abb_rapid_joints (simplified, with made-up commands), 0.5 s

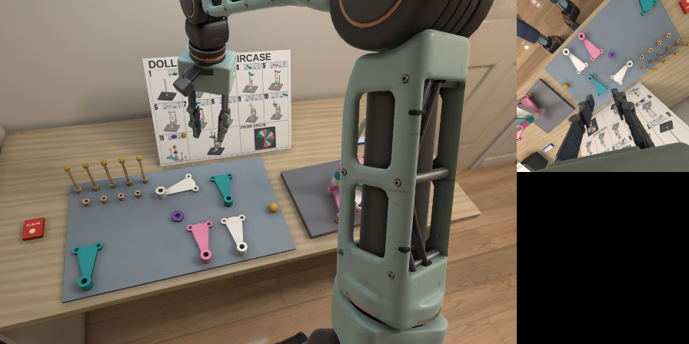R joints 26 33 29 90 -18 62 45, 558 -50 257, 0 0 -100, 60 80 0, 42. Torso joints 365. Base. Camera 62 152 770, 52 -37 -77, -47 -88 10
MoveAbsJ [26.1,33.3,29.4,89.8,-17.8,61.9,44.8], v10, fine, tool0;
g_MoveTo 41.7;
Set_torso [365.4];
Set_base [0.0,0.0,0.0];

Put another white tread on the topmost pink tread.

MoveAbsJ [14.2,46.8,29.8,83.1,-25.6,56.7,37.8], v300, fine, tool0;
Set_base [-0.1,0.0,0.0];
